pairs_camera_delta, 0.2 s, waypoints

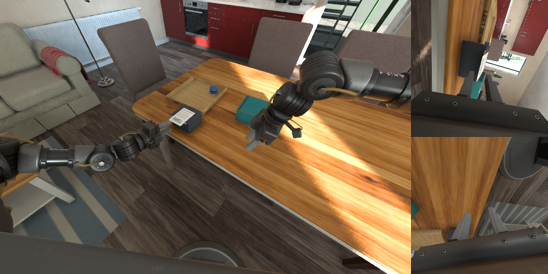R 158 19 563, -34 57 75, -20 74 -65, 40. L -169 -49 703, 56 -44 71, 14 -79 -60, 25. Base. Camera 1342, 0 -66 -75

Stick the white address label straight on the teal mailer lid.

R: position x=+0 y=+0 z=+0 | L: position x=+4 y=-5 z=+6 | base forward=+0 left=+0 turn_left=+0.0
